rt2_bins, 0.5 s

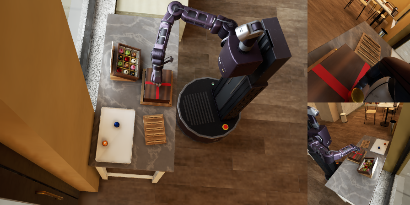R 477 -10 894, -1 1 -100, 22 98 1, 11, tips 12 22 104, 13 53 105, 6 38 53, -8 36 47, -18 35 43. Base. Camera 793 705 2683, -14 -31 -94, -98 20 8

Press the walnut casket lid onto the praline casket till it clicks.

0 129 128 127 128 128 128 168 129 117 129 127 142 129 128 127 133 128 128 131 128 128 130 128 128 128
